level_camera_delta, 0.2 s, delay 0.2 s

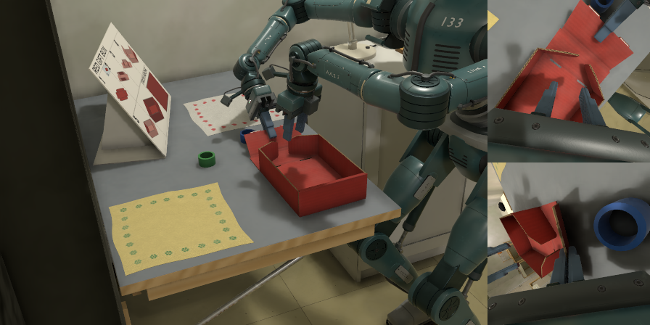R 28 672 1344, 27 67 -69, -24 75 62, 2. L 80 605 1222, -14 97 21, 69 -6 72, 37. Base. Camera 1488, -3 49 87, 100 7 0

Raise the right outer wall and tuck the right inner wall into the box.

R500501500501500500501 L485502542504533508502
